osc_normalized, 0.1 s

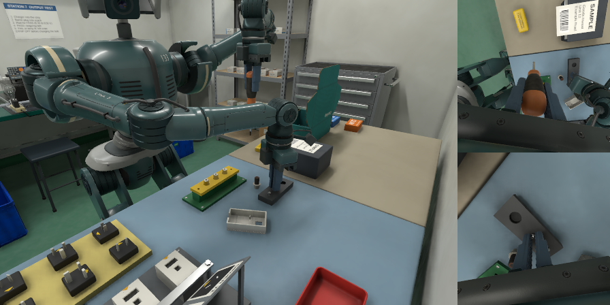R 487 118 30, -1 -1 -100, 88 -48 0, 8. L 326 219 265, 0 -1 -100, 94 -34 0, 29. Base. Camera 775 -405 413, -59 68 -43, 76 65 -1

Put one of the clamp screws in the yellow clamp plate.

[0.000, 0.000, 0.012, 0.000, 0.000, 0.000, 1.00, 0.000, 0.000, 0.000, 0.000, 0.000, 0.000, 1.00, 0.000, 0.000, 0.000]
